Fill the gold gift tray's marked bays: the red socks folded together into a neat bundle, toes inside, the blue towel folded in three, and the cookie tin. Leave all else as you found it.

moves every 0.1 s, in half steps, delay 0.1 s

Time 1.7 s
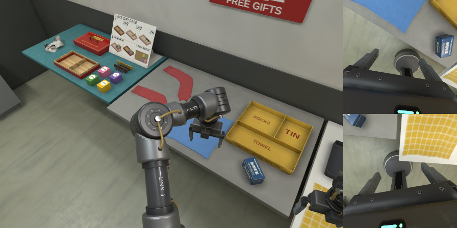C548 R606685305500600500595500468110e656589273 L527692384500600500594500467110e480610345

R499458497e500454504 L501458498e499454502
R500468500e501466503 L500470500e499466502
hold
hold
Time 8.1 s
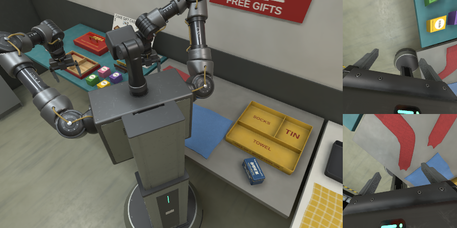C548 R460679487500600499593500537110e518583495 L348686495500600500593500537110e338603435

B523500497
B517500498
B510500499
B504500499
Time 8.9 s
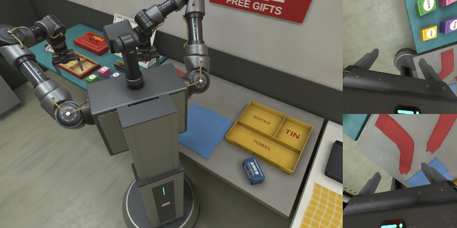C548 R461678493500600500594500533110e520583500 L351685507500600500595500533110e338603448

L504500506 B500500453
R504500500 B500500443
B500500435
B500500429
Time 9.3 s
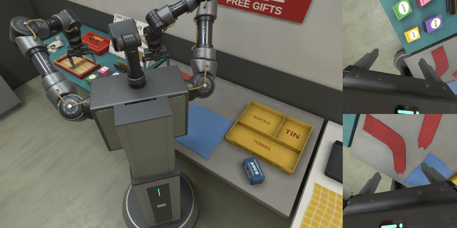C548 R477678493500600500598500518110e536583490 L370685524500600500598500517110e347603467

L504500500 B500500424
B500500420
B500500418
B500500417
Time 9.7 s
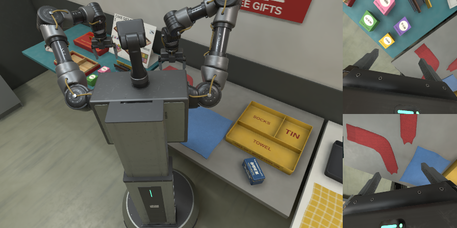C548 R499679488500600500600500495110e555583471 L401686543500600500600500494110e367603492

B500500417
B500500420
B500500423
B500500429
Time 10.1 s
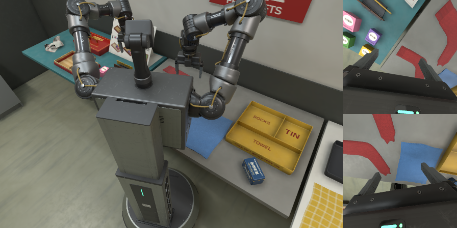C548 R519679477499600500596501472110e570583448 L437686553500600500596500472110e391603512

B500500435
B500500444
L497498501 B500500453
L496500500 B500500462
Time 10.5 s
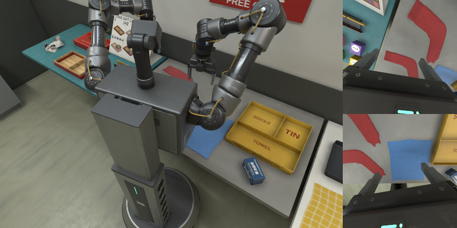C548 R531679467499600500590501456110e577583429 L464685555500600500590500456110e412603523

R497498501 L496500500 B500500472
B500500484
R496500503 L496500500
R497500501
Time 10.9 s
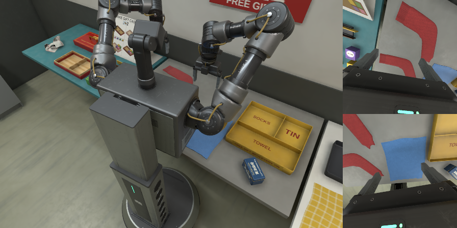C548 R535678463499600500587501451110e578583423 L472685555500600500587500451110e418603526

R497500501
hold
hold
R501500498500534500500 L501500498500542500500
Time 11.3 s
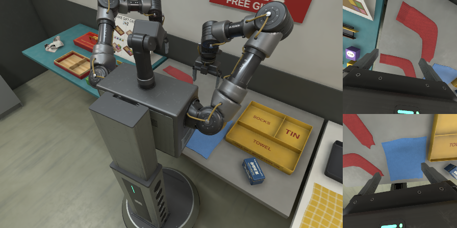C548 R535678463500600500587500451110e578583423 L471685555500600500587500451110e418603526

R500500500500570500500 L500500500500582500500
R500500500500592500500 L500500500500608500500
R500500500500592500500e500498500 L500500500500610500500
R500500500500592500500 L500500500500612500500e503492495
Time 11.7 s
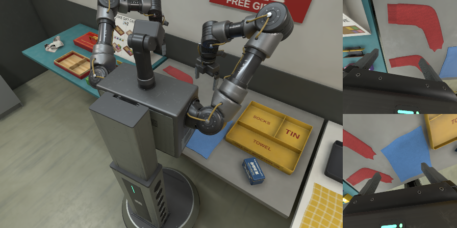C548 R535679463500600500551500414110e579584424 L471686555500600500542500409110e418601524

R500498500500592500500 L500498500500610500500
R500498500500594500500 L498498499500610500500e499502502
R500500500500592500500 L500498500500610500500
R500500500500592500500 L500500500500612500500e498506504
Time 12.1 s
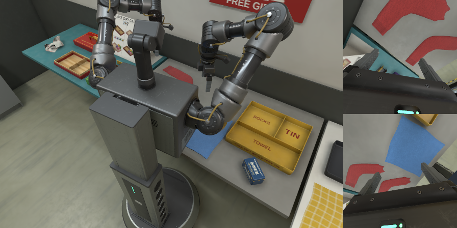C548 R535678463500600500490500400110e579584424 L471685555500600500469500405110e419601524

R500500500500592500500 L500500500500610500500
R500500500500592500500e497498496 L500500500500608500500e497502501
R499500497500592500500 L500500500500610500500
R499500497500590500500 L500500500500610500500e498500499
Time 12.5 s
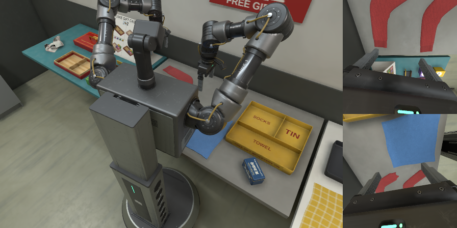C548 R535678463499600500434499425110e579584424 L471686555500600500413500451110e419601524

R500500500500592500500 L500500500500610500500e497502501
R500500500500592500500 L500500500500610500500
R500500500500592500500 L500500500500610500500e496504503
R500500500500592500500 L500498500500610500500
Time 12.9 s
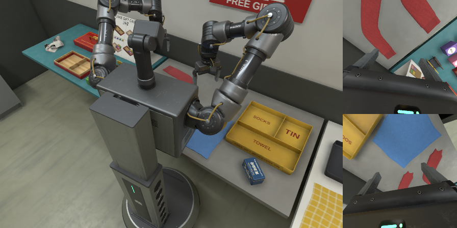C548 R535678463499600500403499478110e580584424 L471686555500600500403500525110e419601524

R500500500500592500500e497498501 L500500500500608500500e496502503
R500500500500592500500 L500500500500610500500
R499502502500590500492 L500502500500606500492
R489516519500572500500 L504512511500584500500e505510504
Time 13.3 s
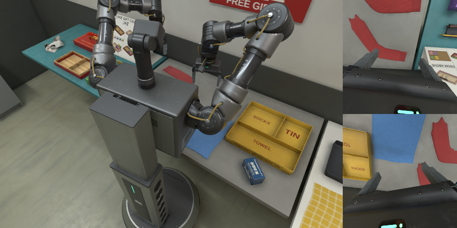C548 R535679463499600500408499539110e580584424 L471686555500600500445500583110e419600524

R479530536500554500484 L508524521500558500484e510528516
R473540549498542499500 L510534531500544500500e518534519
R470542555500540500491 L508536535500540500491e519530516
R471542553500538500500 L510534531500540500500e523528513
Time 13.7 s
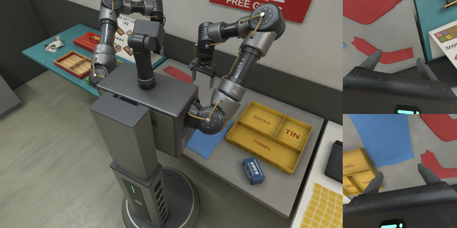C548 R530685472500600499426500567085e575589435 L473691561500600500477500597085e422605527

R473540549503538499492 L512532527500540500492e522530515
R474538547501538498500 L512530527500538500500e522532515
R473540549500540500492 L511532529500538500492e519536516
R472542551500540500500 L510534531500538500500
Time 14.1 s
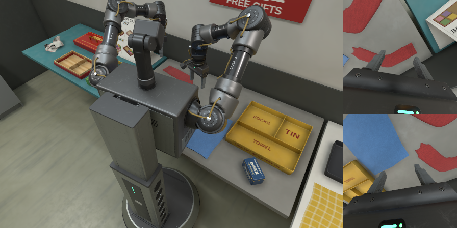C548 R524693481500600499446500584069e568595446 L475697566500600500504500600069e427612530

R472540551502540501492 L512534532501540498492
R473540549502538501500 L512532530501540498500e525528507
R473540549502540501492 L512530527500540500492e523536508
R471540548501540498500 L512532527502540501500e529538509
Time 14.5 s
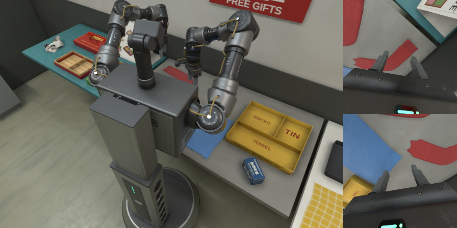C548 R519701491500600500471500596053e562603455 L477704572500600500531500595053e432618531

R470540550501540498491 L510532531502540501491e528534506
R470542550502538501500 L510534531500540500500e531532504
R473540549502538501492 L511532529500538500492e532530502
R475540550502540501500 L512532527500538500500
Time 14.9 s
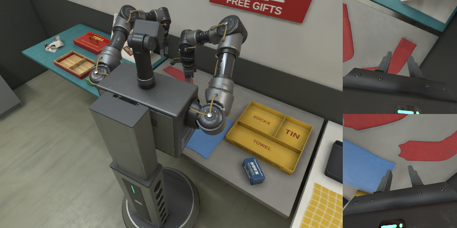C548 R513710501500600500497500600036e554612463 L479711578500600500555500583036e438625532

R476538546500536500500 L510528527500536500500
R482526529500524500500 L505520518500524500500
hold
R499500502503502499500 L500500500503502499500
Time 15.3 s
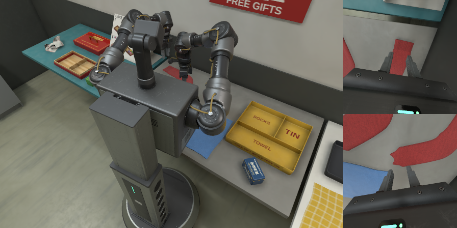C548 R510715508500600499515501599036e549618467 L480715582500600500569500573036e443628532

R501498498
hold
hold
hold
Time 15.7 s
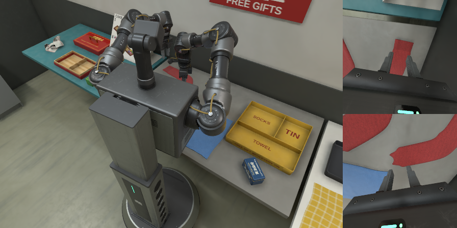C548 R510715508500600500515500599036e549618467 L481715582500600501569499572036e442628532

R500532500 L500534500
R501566498e497544516 L501566498
R500590500e495558520 L502592501
R501590503e493560519 L503592504
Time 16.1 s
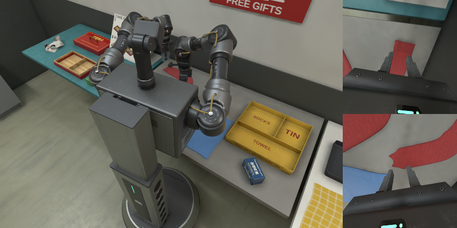C548 R510725508500600500515500599036e549625470 L481725582500600500569500573036e443635534

R500590500e498572519 L502590501
R501584498e506580516 L501582498500502500500
R501566498 L501564498
R500544500 L502544501
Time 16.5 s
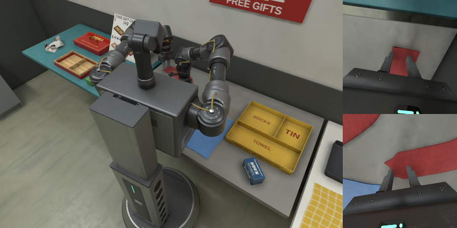C548 R510741508500600500515500599036e549639473 L481741582500600500569500572036e445646534

R500520500 L500522500
L498510499
hold
hold
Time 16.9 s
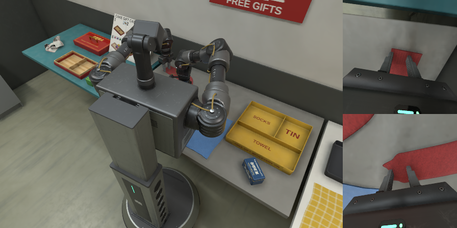C548 R510743508500600501515499599036e549640473 L481743582500600501569499572036e446648534

R501508507497500501490 L504508506499500502490
R502506514497500501490 L510506511499500502490
R503506521500500500490 L513506515499500502490
R504506520500500500490 L513506515498500499490
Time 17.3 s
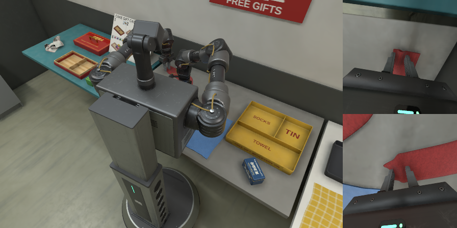C548 R510743510500600500515500599025e548641473 L482743583500600501569500572024e449649533

R503506512500500500490 L508506511498500499490
R502506505500500500490 L505506504500500500492
R501506503500500500492 L502506501500500500493
R499506502500500500494
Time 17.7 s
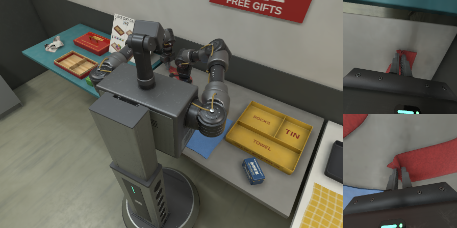C548 R510743511500600501515499599006e547641473 L484743585500600501569499572005e451651532

hold
R500506500
hold
R498484499 L496486498
R493448497 L493448497
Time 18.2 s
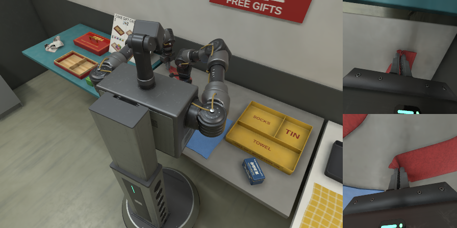C548 R510742511500600501515499599004e547640473 L483742585500600500569500572005e451650533

R492416494 L492416494
R496406485 L498402486
R509418471498502499500 L513416473
R527436455498504499500e543444474 L535436457499502502500
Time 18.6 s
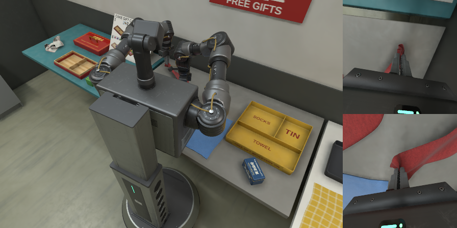C548 R510726509500600501515499599004e550629470 L483726582501600501569499572005e446636533

R543454441e561454469 L554454446499504502500
R551462433499504502500e572458463 L564462439499506502500
R553464428499506502500 L569462433500506500500
R554464426500506500500 L570464431500506500500
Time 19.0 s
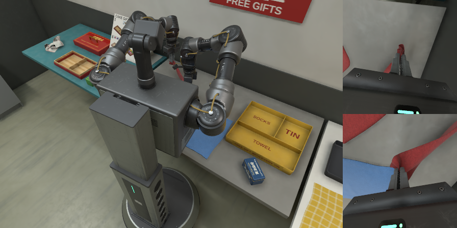C548 R519717496500600501519499598004e564620463 L495717571500600500572500570005e450628530

R542472442498504499500 L554470446
R523486469 L527486471
hold
hold
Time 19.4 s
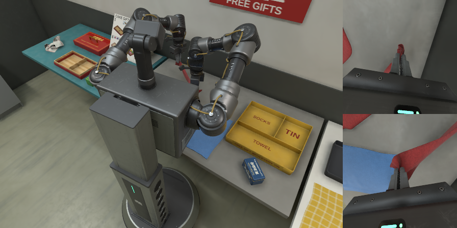C548 R525714489500600500520500598004e571617459 L502713563500600501573500569005e453625527

L498502504498500499500
hold
hold
hold
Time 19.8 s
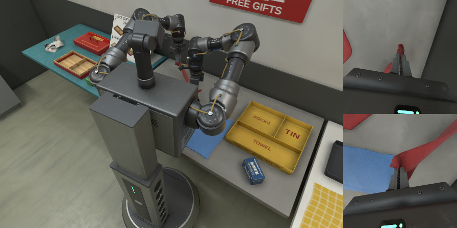C548 R525714489500600500520500598004e571617459 L502714564500600500573500569005e453625527

hold
B499500501
B491500510
B477499527
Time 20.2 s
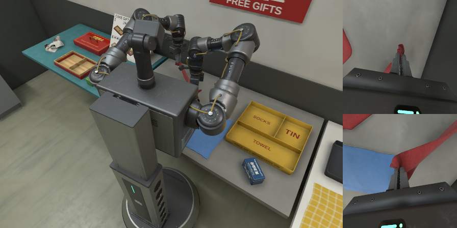C548 R524714489500600500519500598004e569617459 L501714564500600500572500569005e452625526

L493496497 B462498546
R488494492 L485492493 B451497558
B447497562
R494494493 B449497559
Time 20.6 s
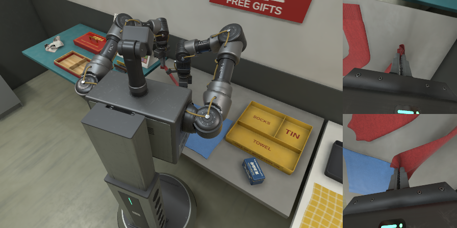C548 R500714480500600500504500600004e551617458 L465714550500600500561500580005e423625506

L505498498 B458498548
R510506507 B471499532
L507506508
R506504505 L508506506
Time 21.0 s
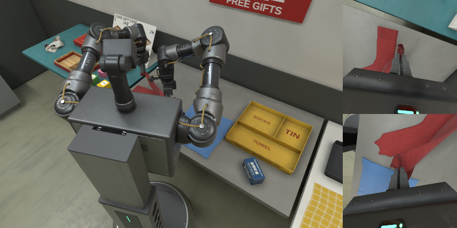C548 R486713471501600500494500600004e539617455 L444713537500600500552500585004e407625490

hold
hold
hold
hold
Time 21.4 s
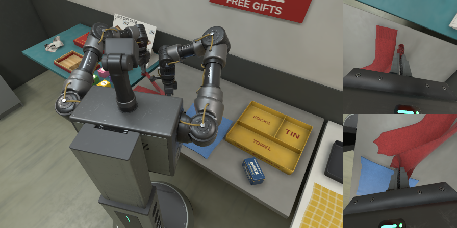C548 R487714472500600500494500600004e539617455 L446714538500600500553500585004e408625490

hold
hold
hold
hold
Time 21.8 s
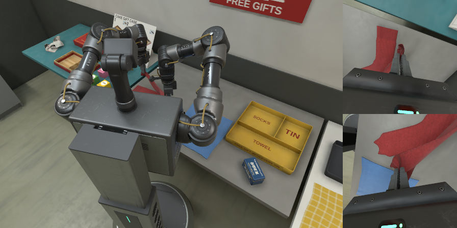C548 R487714472500600500494500600004e539617455 L446714538500600500552500585004e408625490

hold
hold
hold
hold
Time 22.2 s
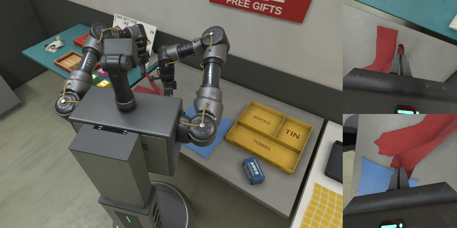C548 R487714472500600500494500600004e539617455 L446714538500600500552500585004e408625490

hold
R490530493 L490530493
R479560488 L481560489
R470578484 L472578485
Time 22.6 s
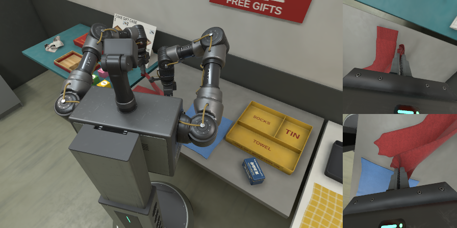C548 R485719470500600500494500600004e537621457 L444719537500600500553500585004e406628492

R467572485 L467572485
R464566479 L463566480e449546514
R461560475 L460558477
R464554479 L462554478
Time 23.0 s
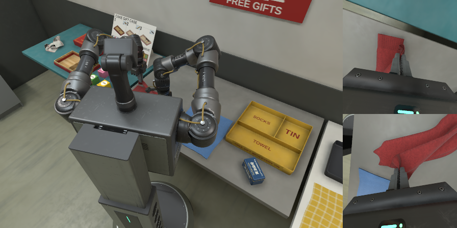C548 R478732467500600500494500600004e530632461 L437732534500600500552500585004e397636494

R468550483 L469552481
R475546486e470532508 L476548485
R482542487502500501532 L480542486500500500532
R492526485 L486524487
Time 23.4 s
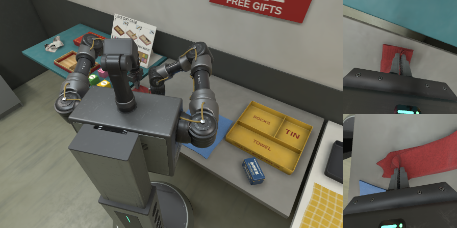C548 R473742464500600500494500600004e524639463 L432742530500600500553500585005e391641495

R495510482 L487510485
R500508482 L488508483
R500506485 L491508487
R501506487 L493508492
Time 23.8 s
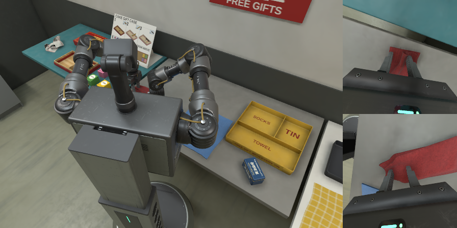C548 R472742461500600501494499600035e523640463 L430742528501600501553499585037e387641495

hold
hold
hold
hold
R502470501 L496470494
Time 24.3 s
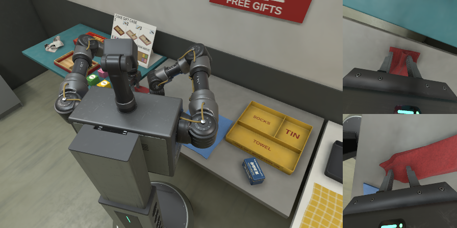C548 R473742460500600501494499600035e523640463 L430742527501600501553499585037e387641495

R500438504498500499503 L495434487
R500430515 L494414466500494500500
R498450523500498500503 L488424439500488500500
R497472534 L483436422500484500500
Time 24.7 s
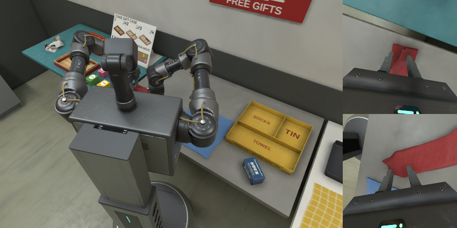C548 R473732462500600500494500600041e525632461 L429730523500600501550499586036e380631492

R498484541498496499500 L480444416497482501500
R498488541e495486497 L479446413497482501500
R498488541500496500505e493486497 L479446408497482501500
R497486539 L479446408499482502500
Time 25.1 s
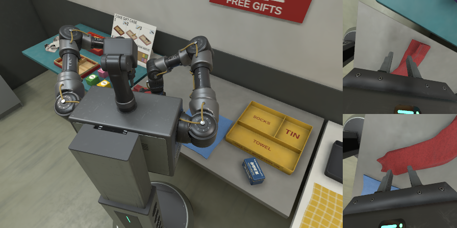C548 R472729469500600500492500600046e524629461 L425719507500600501540499592036e370624488

R497486539502496501500 L480444409498480499500
R498486541 L480444409498480499500e467454471
R499488539500498500500 L480450416497482501500
R499492526500498500500 L487468443499488502500
